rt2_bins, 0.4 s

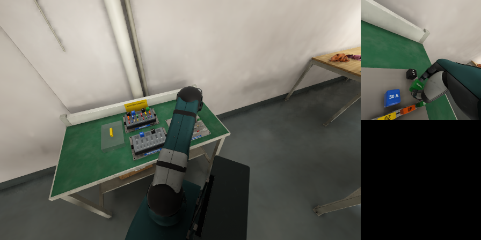R 158 -684 860, 7 0 -100, 3 -100 1, 12, tips 15 28 124, 15 66 125, 6 43 65. Base. Head -68 46. Camera -30 98 1618, 26 -64 -72, -93 -38 0

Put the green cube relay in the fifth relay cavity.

0 150 128 151 128 128 136 255 128 128 128 128 128 128 128 128 128 128 128 128 128 128
